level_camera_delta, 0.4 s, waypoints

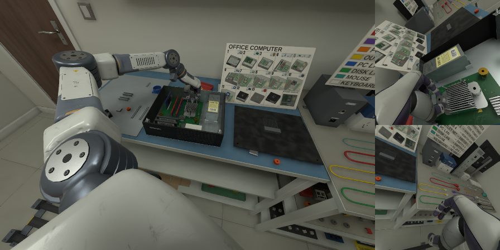R 454 321 -6, 0 100 0, 71 0 70, 37, tips 15 20 124, 24 73 125, 6 73 125, -10 40 66, -22 39 60. L 27 443 585, 0 100 1, -100 0 -4, 5, tips 16 -32 124, 16 -60 125, 6 -45 63, -10 -42 56, -22 -42 51. Base. Head 45 48. Camera 507, 0 74 67, 100 0 0

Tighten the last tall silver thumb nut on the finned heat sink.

R500500499500499499501t500500500i500500500m500500500r500500499l500500500 L500501500500604501495t501487496i502514495m500500501r500500500l501500500 B500500500 E499500
